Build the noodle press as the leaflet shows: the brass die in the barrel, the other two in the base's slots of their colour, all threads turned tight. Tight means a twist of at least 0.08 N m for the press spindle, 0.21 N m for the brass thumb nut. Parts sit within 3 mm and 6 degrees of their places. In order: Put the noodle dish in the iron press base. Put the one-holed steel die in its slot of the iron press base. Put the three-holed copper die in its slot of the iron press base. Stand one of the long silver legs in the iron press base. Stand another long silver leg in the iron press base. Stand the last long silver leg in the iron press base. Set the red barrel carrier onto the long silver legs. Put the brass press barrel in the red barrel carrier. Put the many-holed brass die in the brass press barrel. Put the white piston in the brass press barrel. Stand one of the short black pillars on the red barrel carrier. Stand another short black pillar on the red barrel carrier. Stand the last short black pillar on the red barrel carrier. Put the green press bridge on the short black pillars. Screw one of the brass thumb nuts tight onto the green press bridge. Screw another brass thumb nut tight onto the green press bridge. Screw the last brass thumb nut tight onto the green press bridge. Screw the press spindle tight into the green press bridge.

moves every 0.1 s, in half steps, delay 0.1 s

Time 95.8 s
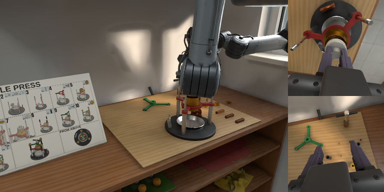C522 R567567536464571561586500551064e668531508 L553577473500600500551500414021e536539386

hold
L502508502
L501518504
L502524502
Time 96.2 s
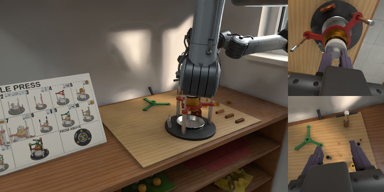C522 R567567536464571561586500551064e668531508 L553579474500600500551500414021e536539386

L500530500
L500540500
L500550500
L500544500
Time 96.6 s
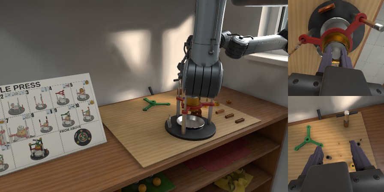C522 R567567536464571561586500551064e668531508 L553587474500600500551500414021e537539385

L500532498
L500518500
hold
hold
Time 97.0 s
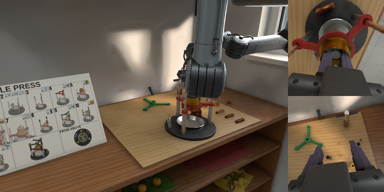C522 R567567536464571561586500551064e668531508 L553593474500600500551500414021e539539384

R500500500500500500470 L500500500500500500510
L500500500500500500507
hold
hold
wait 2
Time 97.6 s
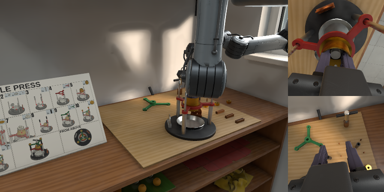C522 R567567536464571561586500551037e668531508 L553593474500600500551500414028e539539385

hold
Le510500498
Le523500496
hold
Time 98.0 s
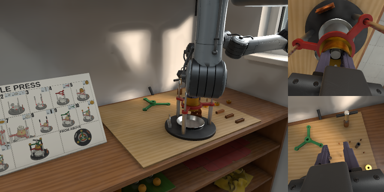C522 R567567536464571561586500551034e668531508 L553593474500600500551500414028e540539384

Le525500498
Le533500499
Le530500501
hold
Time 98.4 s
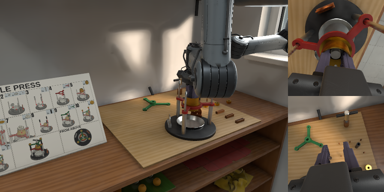C522 R567567536464571561586500551034e668531508 L553593474500600500551500414028e545539384

L500480500e526500504
L500454498e534498503
L502434490500496500500e530496492
L500422474500494500500e522492479
